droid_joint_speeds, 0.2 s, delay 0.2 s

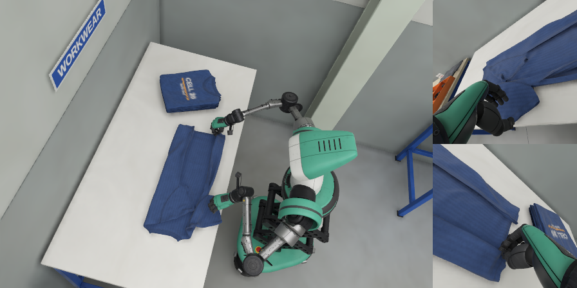R joints 74 66 -65 112 58 -72 46, 543 -259 870, -9 -1 -100, 100 -1 -9, 0, tips 12 49 121, 22 53 125, 3 55 126, -12 47 122, -28 49 109. L joints 55 54 -50 139 34 -107 82, 431 172 886, 1 -1 -100, -94 -35 -1, 36, tips 15 -21 124, 21 -73 125, 4 -72 125, -12 -73 122, -28 -75 110. Torso joints 192. Base. Camera 477 905 2623, 3 -53 -85, -96 -24 12

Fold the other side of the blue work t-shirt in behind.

[0.00, 0.00, 0.00, 0.00, 0.00, 0.00, 0.00, 1.00, 0.000, 0.000, 0.000, 0.000, 0.000, 0.000, 0.000, 0.000, 0.000, 0.000, 0.000, 0.000, 0.000, 0.000, 0.000, -0.10, -0.11, -0.26, -0.04, -0.48, -0.02, 0.20, 0.63, 0.000, 0.000, 0.000, 0.000, 0.000, 0.000, 0.000, 0.000, 0.000, 0.000, 0.000, 0.000, 0.000, 0.000, 0.000, 0.000, 0.000, 0.000, 0.00]
